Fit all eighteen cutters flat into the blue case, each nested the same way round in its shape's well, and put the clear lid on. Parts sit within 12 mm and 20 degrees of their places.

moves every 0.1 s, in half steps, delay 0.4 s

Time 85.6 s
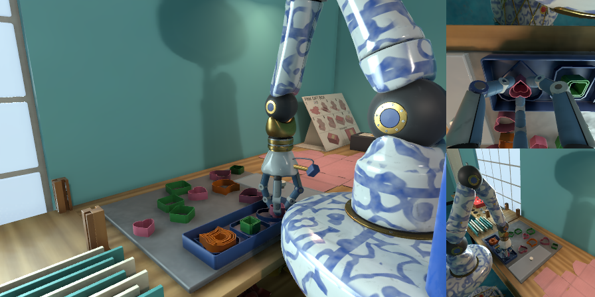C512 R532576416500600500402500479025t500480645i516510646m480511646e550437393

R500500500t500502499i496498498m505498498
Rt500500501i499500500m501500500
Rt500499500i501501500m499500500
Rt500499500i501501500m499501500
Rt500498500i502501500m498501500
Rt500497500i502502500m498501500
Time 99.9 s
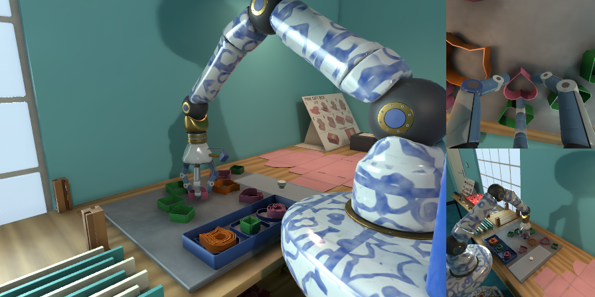C512 R479578453500600500414500450042t500471646i525514646m475515646e526462413

R500476500
R503454499
R511446492500502500500
R524452483500504500500
R556462461500510500500
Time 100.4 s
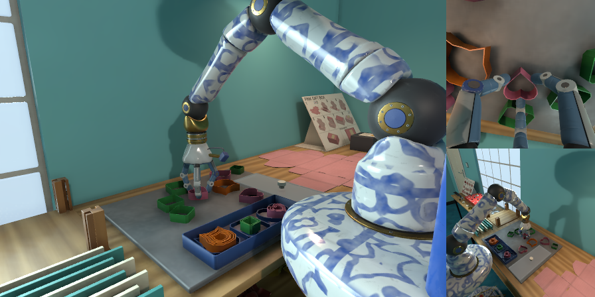C512 R479578453500600500414500450041t500471646i525514646m475514647e526462413

R585476440500514500500
R598486431498518499500
R598492431498518499500
R598498431498518499500
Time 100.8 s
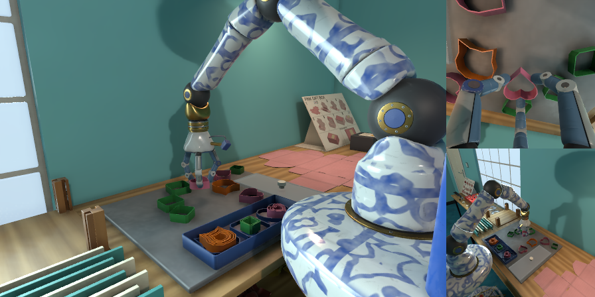C512 R481568452500600500413500451041t500471646i525514646m475514647e530455409

R598502431499516497500
R598508431497516496500i491497497
R594512431496518498500
R582514441498516499500
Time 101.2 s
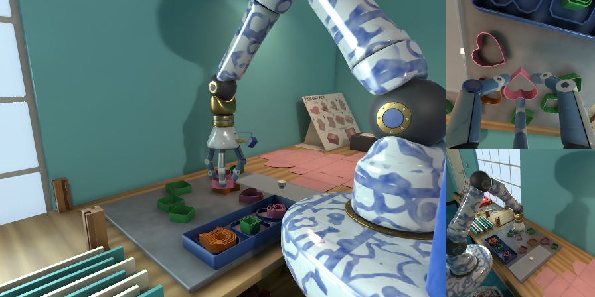C512 R501565439499600501408499462041t500471646i525514646m475514647e542442399

R567514453498512499500
R542520470
R521524486499504497500
R507516495
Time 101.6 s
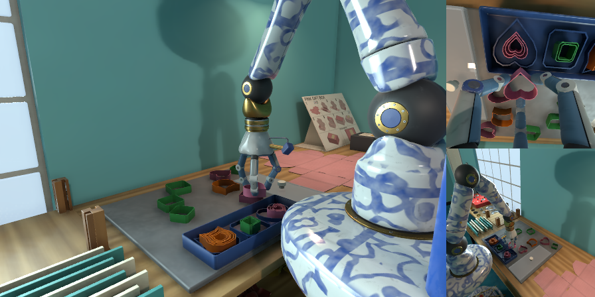C512 R521566424499600500403500474041t500472646i525514646m475514647e551435389

hold
hold
hold
R499500502
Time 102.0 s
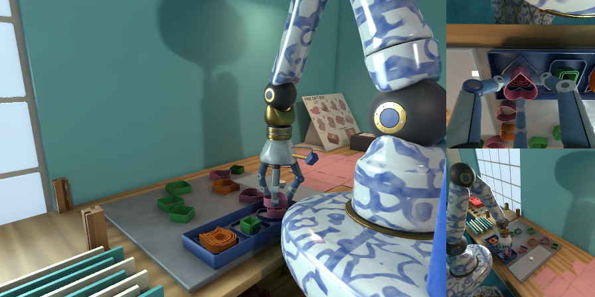C512 R531570417500600500402500480041t500472646i524514646m475514647e554434388

R501502503
R501510503
R500516500
R500516500
